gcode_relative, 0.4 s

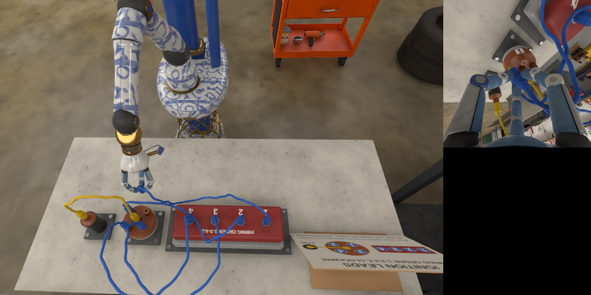R 618 -78 196, 44 -1 -90, 89 15 43, 17, tips 0 -15 145, 16 7 145, -15 7 145. Base. Camera 960 234 1014, -52 -4 -85, -2 100 -3

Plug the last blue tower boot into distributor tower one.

G91 G1 X38.2 Y4.3 Z-11.6 A5.7 B-9.0 C-6.1 S2.4
M100 (index) 0.1 1.0 0.0
